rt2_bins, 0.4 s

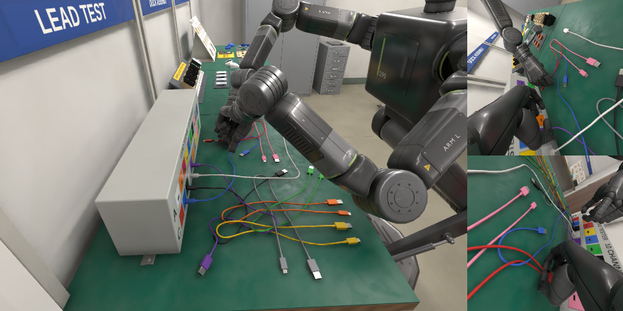R 579 -20 -1, 40 -2 -91, 5 100 0, 0, tips 18 35 105, 20 49 107, 6 43 70, -10 40 62, -21 39 56. L 568 146 92, 41 0 -91, 0 100 0, 10, tips 18 -29 107, 18 -65 108, 6 -43 74, -10 -40 66, -21 -39 59. Base. Camera 570 688 431, -2 -83 -56, -100 4 -2

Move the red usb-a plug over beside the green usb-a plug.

0 130 128 128 128 128 128 253 128 128 128 128 128 128 128 128 126 128 128 127 127 129 126 128 128 128 128 128 128 228 128 128 128 128 128 128 128 128 128 128 128 128 128 128 128 128 128 128
